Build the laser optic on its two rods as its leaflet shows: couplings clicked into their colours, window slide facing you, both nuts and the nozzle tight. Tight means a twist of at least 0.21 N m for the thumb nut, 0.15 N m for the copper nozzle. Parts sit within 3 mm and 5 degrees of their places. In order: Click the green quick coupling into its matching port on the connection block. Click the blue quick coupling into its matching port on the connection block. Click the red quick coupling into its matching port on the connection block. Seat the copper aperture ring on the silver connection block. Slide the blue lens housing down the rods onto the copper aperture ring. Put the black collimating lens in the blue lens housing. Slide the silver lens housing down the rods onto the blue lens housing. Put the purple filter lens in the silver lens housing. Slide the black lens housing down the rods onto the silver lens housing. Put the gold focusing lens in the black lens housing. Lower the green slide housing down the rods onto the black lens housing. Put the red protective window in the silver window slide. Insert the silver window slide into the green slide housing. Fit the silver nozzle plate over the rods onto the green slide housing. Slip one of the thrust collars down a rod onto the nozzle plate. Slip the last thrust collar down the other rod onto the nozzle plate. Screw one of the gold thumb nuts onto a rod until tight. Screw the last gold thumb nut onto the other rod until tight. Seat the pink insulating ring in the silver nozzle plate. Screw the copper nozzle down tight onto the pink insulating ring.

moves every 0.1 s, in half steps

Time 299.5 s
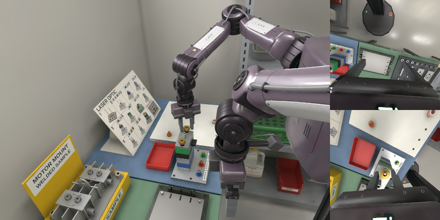C534 R505655442500600500595500532035e559556482 L522622339501600499487499401110e542518274

R501498499501394501500
R501498499500394500500
R503498500500394500500e496502499
R503498500500394500500
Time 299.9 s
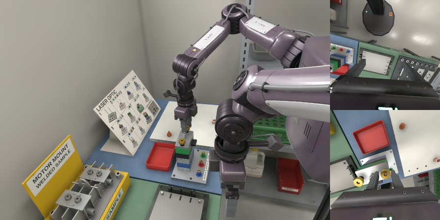C534 R505655442500600500542500591035e559555482 L522622339500600499487500401110e542518274

R501500499500394500500
R501498499500394500500e497506500
R503498497500394500500
R504498498500394500500
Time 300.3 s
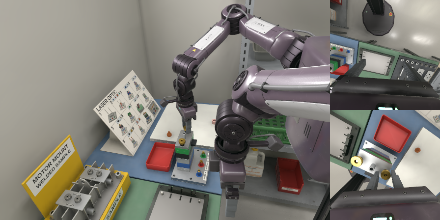C534 R505655442500600500464500593035e559555482 L522622339501600499487499401110e542518274

R501498499499394501500e499502499
R501498499499394501500
R503498500500396500500
R501498499500394500500e494502497
